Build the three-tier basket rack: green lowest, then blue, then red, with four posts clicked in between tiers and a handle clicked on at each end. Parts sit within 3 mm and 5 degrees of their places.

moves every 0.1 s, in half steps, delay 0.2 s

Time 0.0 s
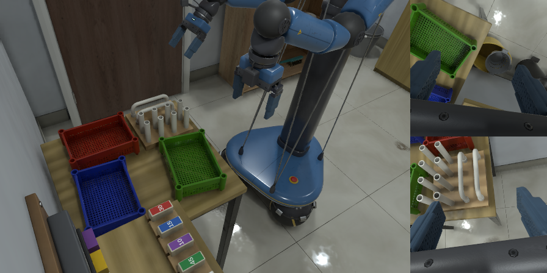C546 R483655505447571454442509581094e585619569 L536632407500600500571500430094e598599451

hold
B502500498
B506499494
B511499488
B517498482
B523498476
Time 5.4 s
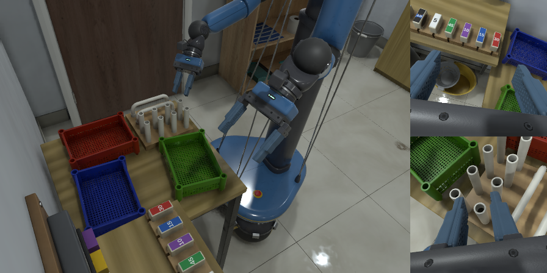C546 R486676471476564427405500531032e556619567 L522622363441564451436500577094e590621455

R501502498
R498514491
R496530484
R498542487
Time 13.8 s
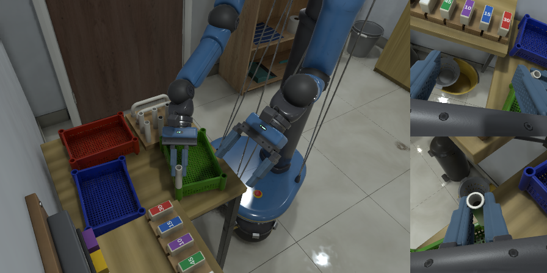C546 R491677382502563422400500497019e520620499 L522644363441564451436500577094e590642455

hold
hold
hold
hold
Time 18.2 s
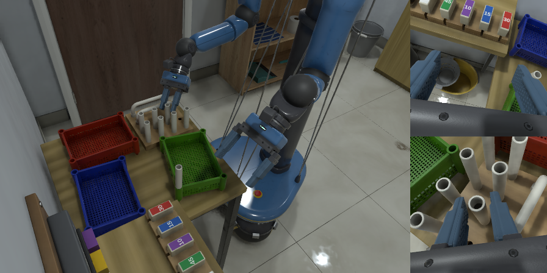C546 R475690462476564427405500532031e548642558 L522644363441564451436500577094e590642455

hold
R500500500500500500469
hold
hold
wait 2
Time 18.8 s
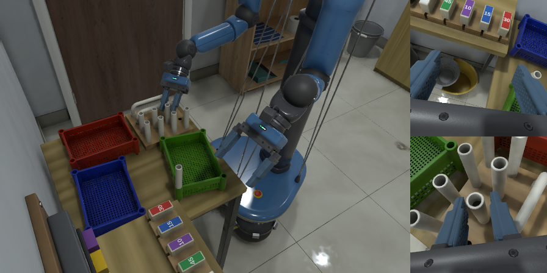C546 R475690462476564427405500532022e548642558 L522644363441564451436500577094e590642455

hold
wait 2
R500476500
R500450500
R501428496502496499500
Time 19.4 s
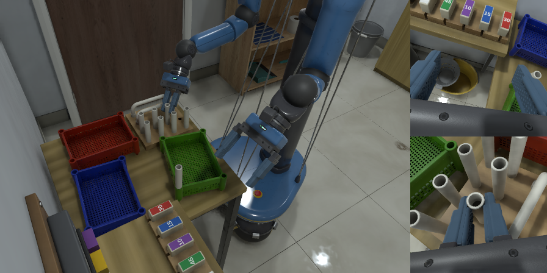C546 R475688462476564427405500532018e548642559 L522644363441564451436500577094e590642455

R498414491501492498500
R493410479500490500500
R494416465500492500500
R501430446500494500500
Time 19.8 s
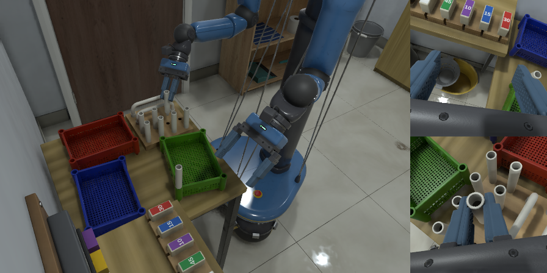C546 R475670460480565427404500527018e545642556 L523644363441564451436500577094e590642455

R512448429500494500500
R528468417500492500500
R544482413500490500500
R560492415498486499500
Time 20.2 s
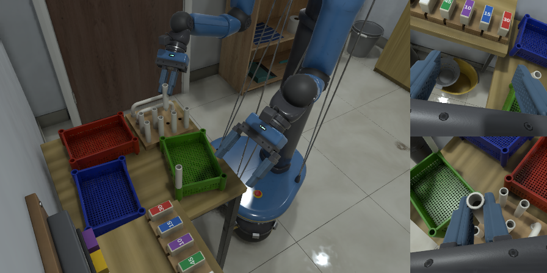C546 R477659445483565426402500522018e537642547 L522644363441564451436500577094e590642455

R571500421498482499500
R576508424500478500500
R581512430500474500500
R584516433498468499500
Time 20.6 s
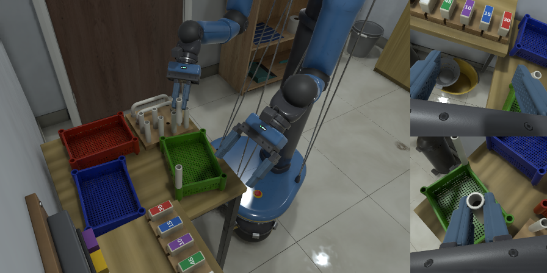C546 R492659426493565424400500509018e534640538 L523644363441564451436500577094e590642455

R583520435498466499500
R584522433500468500500
R580524433500470500500
R569526433500474500500
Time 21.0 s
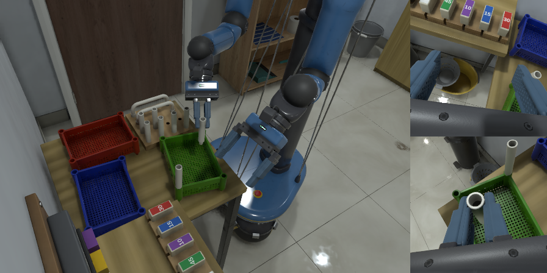C546 R510663411511565425401500485018e533638528 L522644363441564451436500577094e590642455

R558524436500482500500
R540518447500490500500
R521512462
R509506482
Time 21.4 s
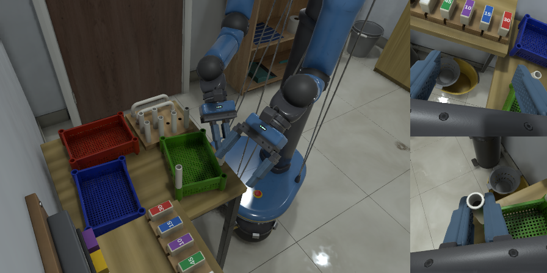C546 R523668397522565427404500471018e532633516 L523644363441564451436500577094e590642455

R502502494
hold
hold
hold
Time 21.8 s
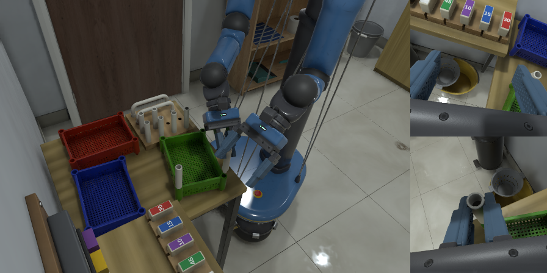C546 R524669394522565427404500471018e532632514 L522644363441564451436500577094e590642455

hold
R499512502498500499500
R499524502496500499500
R499526502
R499522502
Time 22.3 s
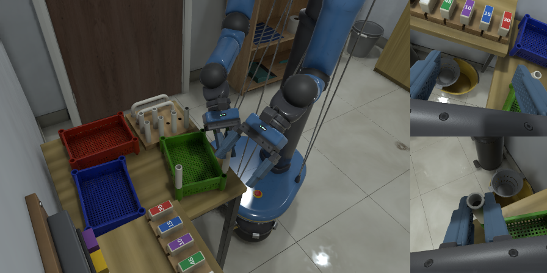C546 R524671394522564427404500471018e532632515 L523644363441564451436500577094e590642455

R499520502
R500524500
R500532500
R500536500
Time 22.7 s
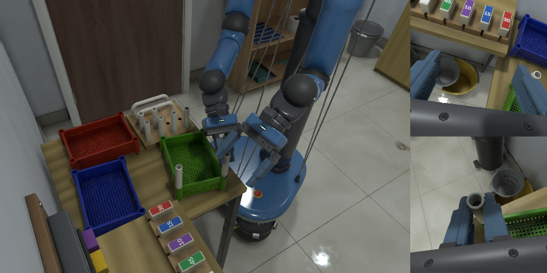C546 R524676394522564426404500471018e532632515 L522644363441564451436500577094e590642455

R499540504
R499538504
R499522504
R501506504
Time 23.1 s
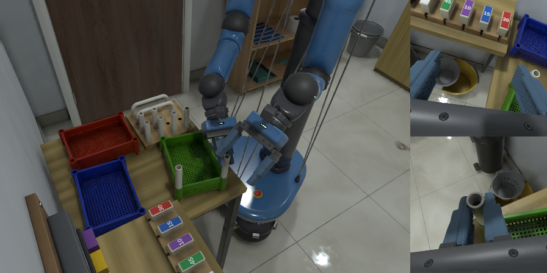C546 R524677394523561424404499471018e532632514 L523643364441564451436500577094e591642455

R501502504
hold
hold
hold
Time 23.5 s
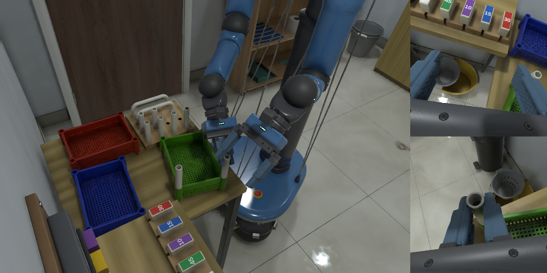C546 R524677394523563425404500471018e532633515 L522644363441564451436500577094e590642455

hold
hold
R500502500502500501513
hold
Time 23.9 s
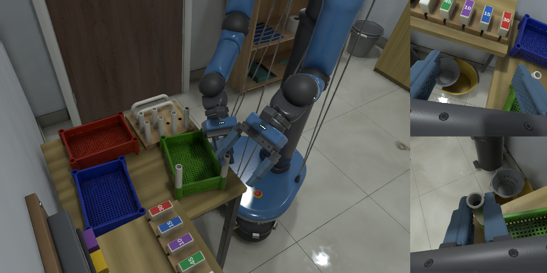C546 R524677394522563426404500471018e532632515 L523644363441564451436500577094e590642455

hold
hold
hold
hold
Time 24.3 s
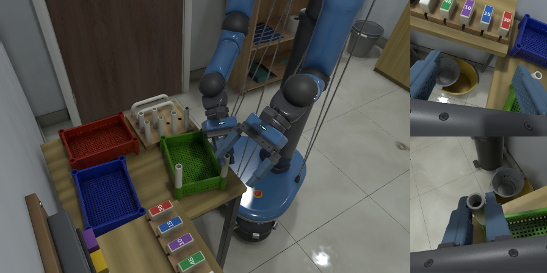C546 R524678394522563426404500471031e532632515 L522644363441564451436500577094e590642455

R500498500
hold
hold
R496486515
R489474530
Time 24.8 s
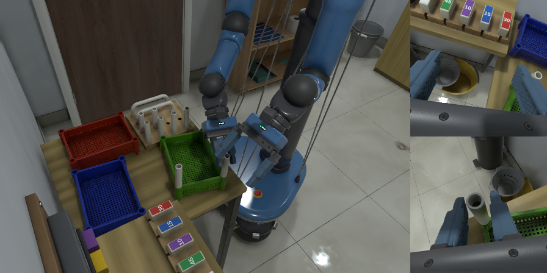C546 R524678394522564426404500471031e532632514 L523644363441564451436500577094e590642455

R489476532
R490482528
R478492533500502500500
R461498543500508500500
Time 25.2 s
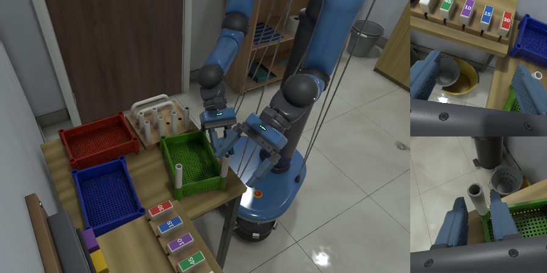C546 R522673401522564426404500471031e533635521 L522644363441564451436500577094e590642455

R444500557500516500500
R432498568500522500500
R427498573500526500500
R423496571500528500500
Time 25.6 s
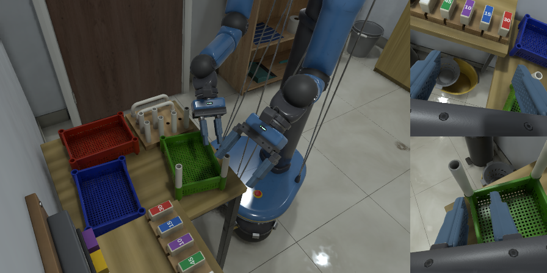C546 R510672413514564424402500482031e533639531 L522644363441564451436500577094e590642455

R424496570500530500500
R422500569500530500500
R421502571500532500500
R423502573502532501500
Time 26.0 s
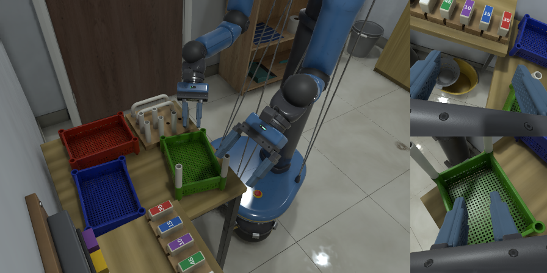C546 R493672429497563423400500504031e536641543 L523644363441564451436500577094e590642455

R425506574502532501500
R427510573500530500500
R431512567500528500500
R439514561502522501500
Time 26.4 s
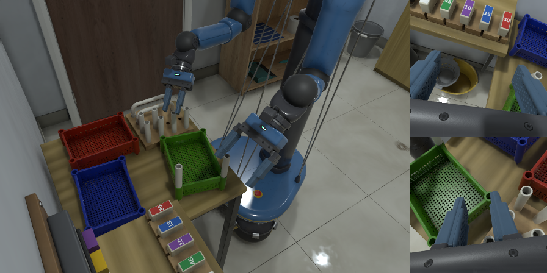C546 R477673446479564426404501528031e540642550 L522644363441564451436500577094e590642455

R453514549502514501500
R470512533500508500500
R485506516
hold
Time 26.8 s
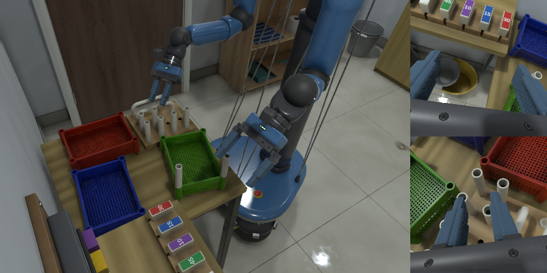C546 R466676457471564429408501539031e542642553 L522644363441564451436500577094e590642455

R500500500
hold
R501502498
R496514491
R492528483
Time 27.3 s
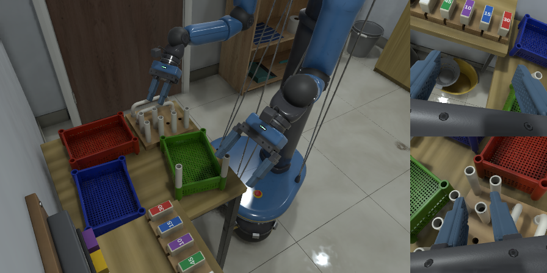C546 R465676457470564429408501539031e542642553 L523644363441564451436500577094e590642455

R496542486
R499550496
R500546500
R499536502501500502500
